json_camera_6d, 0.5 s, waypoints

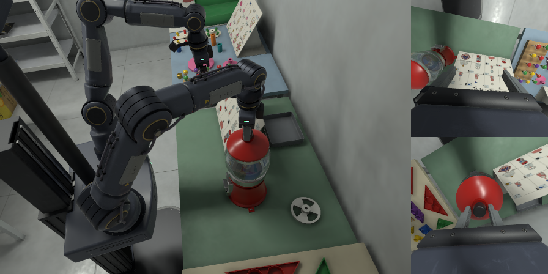R 137 -18 890, 10 65 75, 20 -75 62, 40. L -11 -232 1036, 10 65 75, -19 -73 66, 110. Base. Camera 1050, -10 -65 -75
{"right": {"position": [0.137, -0.018, 0.890], "rotation": [-0.975, -0.090, 0.203, 0.199, -0.755, 0.625], "gripper": 0.040}, "left": {"position": [-0.011, -0.232, 1.036], "rotation": [-0.977, 0.207, -0.046, -0.185, -0.732, 0.655], "gripper": 0.110}, "base": [0.000, 0.000, 0.000]}

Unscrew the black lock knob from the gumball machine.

{"right": {"position": [0.137, -0.018, 0.890], "rotation": [-0.254, -0.716, 0.650, 0.962, -0.254, 0.096], "gripper": 0.040}, "left": {"position": [-0.011, -0.232, 1.036], "rotation": [-0.976, 0.213, -0.053, -0.195, -0.729, 0.656], "gripper": 0.110}, "base": [0.000, 0.000, 0.001]}
